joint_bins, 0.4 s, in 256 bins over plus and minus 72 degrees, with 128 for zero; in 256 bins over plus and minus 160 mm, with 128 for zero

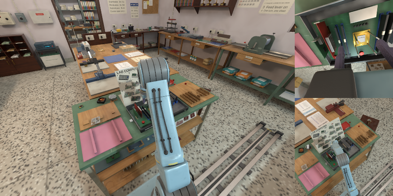R joints 14 35 -10 95 -2 51 -42, 588 -190 118, 13 -1 -99, -2 -100 1, 72. Torso joints 445. Base. Camera 13 139 666, 67 -41 -62, -52 -85 0

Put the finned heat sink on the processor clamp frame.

111 129 129 123 132 118 147 255 128 128 128 128
